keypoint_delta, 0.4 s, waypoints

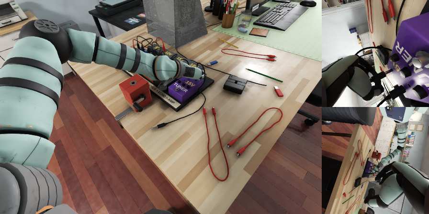R 476 212 41, 13 65 75, -99 0 17, 14, tips 14 21 90, 14 58 92, 5 37 62. L 109 384 495, 34 51 79, -92 -1 40, 2, tips 15 -28 90, 15 -49 92, 6 -38 53. Base. Head 28 38. Camera 482, -8 76 64, 99 11 0

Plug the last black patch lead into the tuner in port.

R500500500495500500504500499t500500500i500500500 L500514500504501497495501501t504474481i506524479m500501501 B500500500
